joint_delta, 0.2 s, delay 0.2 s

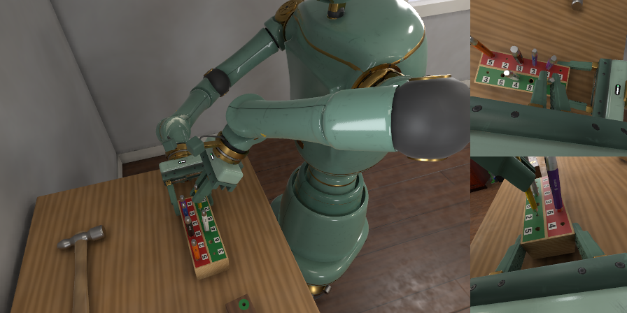R joints 71 1 -65 69 -96 53 -66, 534 202 33, -4 92 -39, 100 5 0, 70. L joints -28 134 39 131 -130 63 -107, 522 236 110, 58 2 -81, 4 -100 0, 7. Torso joints 233. Camera 540 654 620, -17 -69 -70, -96 28 -4

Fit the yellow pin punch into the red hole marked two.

R498500500498501499498490 L574494526474617528396493 T501
